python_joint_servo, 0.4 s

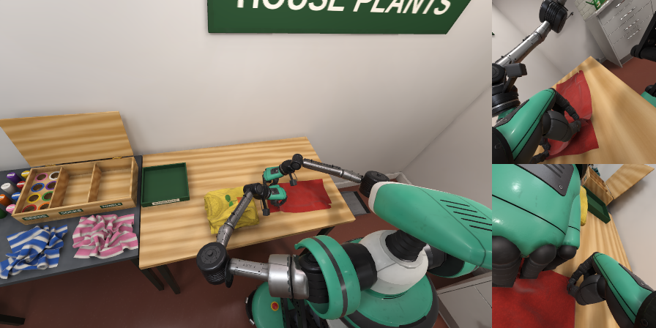R joints 77 7 -82 63 81 -53 -21, 547 125 16, -1 -5 -100, 30 95 -5, 0, tips 16 41 123, 18 52 124, 7 45 63, -10 43 56, -22 42 51. L joints 53 62 -61 109 111 -52 -62, 425 117 43, 2 -25 -97, -5 97 -25, 0, tips 15 -39 123, 17 -53 124, 7 -45 63, -10 -43 56, -22 -42 51. Torso joints 234. Base. Camera -32 499 971, 60 -24 -76, -26 -96 10
right.servo_j([1.350, 0.116, -1.436, 1.104, 1.409, -0.917, -0.360])
right.gripper.move(0.000)
right.move_thumb(0.016, 0.041, 0.123)
right.move_index(0.018, 0.052, 0.124)
right.move_middle(0.007, 0.045, 0.063)
right.move_ring(-0.010, 0.043, 0.056)
right.move_little(-0.022, 0.042, 0.051)
left.servo_j([0.921, 1.083, -1.070, 1.899, 1.940, -0.905, -1.090])
left.gripper.move(0.000)
left.move_thumb(0.015, -0.039, 0.123)
left.move_index(0.017, -0.053, 0.124)
left.move_middle(0.007, -0.045, 0.063)
left.move_ring(-0.010, -0.043, 0.056)
left.move_little(-0.022, -0.042, 0.051)
torso.move(0.234)
base.move(0.000, 0.000, 0.000)

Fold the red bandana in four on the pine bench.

right.servo_j([1.343, 0.139, -1.386, 1.120, 1.480, -0.936, -0.508])
right.move_thumb(0.017, 0.050, 0.120)
right.move_index(0.019, 0.044, 0.121)
right.move_middle(0.006, 0.045, 0.063)
right.move_ring(-0.010, 0.043, 0.055)
right.move_little(-0.021, 0.041, 0.052)
left.move_thumb(0.016, -0.050, 0.120)
left.move_index(0.018, -0.044, 0.120)
left.move_little(-0.021, -0.042, 0.051)
